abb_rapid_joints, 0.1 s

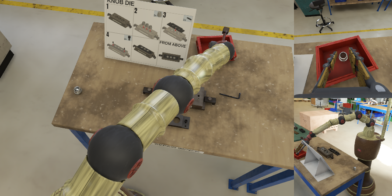R joints 31 62 34 25 52 23 113, 916 -422 52, 72 -7 -69, -10 -99 -1, 42. Torso joints 306. Base. Camera 89 -196 968, 47 8 -88, 13 -99 -2
MoveAbsJ [30.6,62.0,34.4,24.7,51.7,23.2,113.4], vmax, fine, tool0;
g_MoveTo 42.2;
Set_torso [306.1];
Set_base [0.0,0.0,0.0];

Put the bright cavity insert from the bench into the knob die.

MoveAbsJ [30.6,57.9,34.1,28.1,48.6,24.7,113.4], vmax, fine, tool0;
Set_base [0.0,-0.1,0.0];
